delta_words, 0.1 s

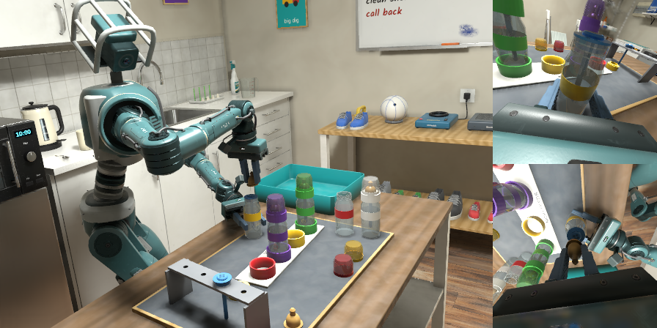R -17 426 1263, 8 99 12, -86 1 50, 24. L -21 565 1253, 44 19 -88, -89 -1 -45, 51. Base. Camera 1421, -2 29 96, 100 8 0

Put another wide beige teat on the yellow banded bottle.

R left 3 down 9 away 4 ccw 2 close 2 L down 1 tipaway 0 close 5 B500500500
